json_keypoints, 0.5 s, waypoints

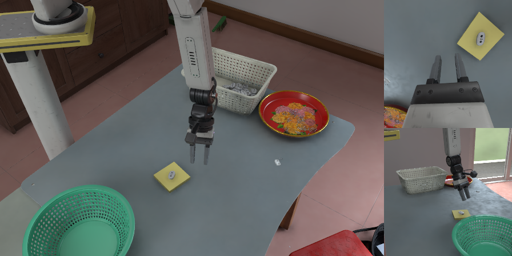R 435 -249 59, -12 -42 -90, -96 28 0, 27. Camera 353 -905 832, 7 71 -70, 99 -12 -3
{"arm": {"points": [449.1, -198.8, 167.6, 457.3, -255.3, 59.5, 412.3, -242.1, 59.4]}}

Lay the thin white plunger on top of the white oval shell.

{"arm": {"points": [633.3, -165.1, 153.9, 661.0, -224.4, 51.1, 618.3, -229.0, 51.2]}}
